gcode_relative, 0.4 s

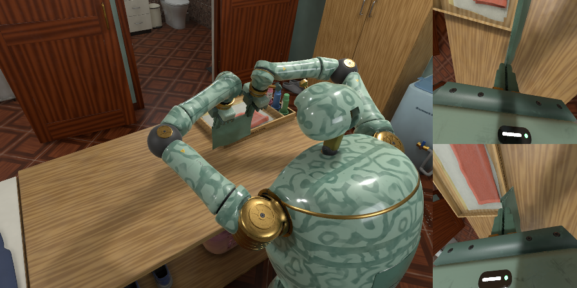R 581 -93 179, 30 -1 -95, -95 1 -30, 2. L 579 64 182, 32 0 -95, -95 1 -32, 2. Base. Camera -134 519 795, 65 -41 -64, -53 -85 0

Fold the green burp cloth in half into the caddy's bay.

T1 G91 G1 X0.0 Y0.0 Z0.0 A0.0 B0.0 C0.0 S0.0
T2 G91 G1 X0.0 Y0.0 Z0.0 A0.0 B0.0 C0.0 S0.0
M100 (base) 14.5 -110.0 -0.3
